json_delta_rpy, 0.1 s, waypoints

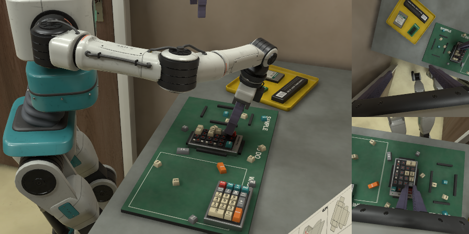R 512 -192 857, -23 11 -97, 45 89 0, 14. L 478 180 1101, 0 0 -100, 0 -100 0, 128. Base. Camera 182 -1251 1580, 13 84 -53, 99 -15 1

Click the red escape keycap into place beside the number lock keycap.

{"right": {"position": {"x": 0.0, "y": 0.0, "z": -12.0}, "rotation": {"roll": -0.1, "pitch": 0.1, "yaw": -0.4}, "grip": 0.06}, "left": {"position": {"x": 1.5, "y": 0.4, "z": -1.7}, "rotation": {"roll": 0.0, "pitch": 0.1, "yaw": 0.0}}, "base": {"forward": -0.6, "left": 0.0, "turn_left": 0.0}}
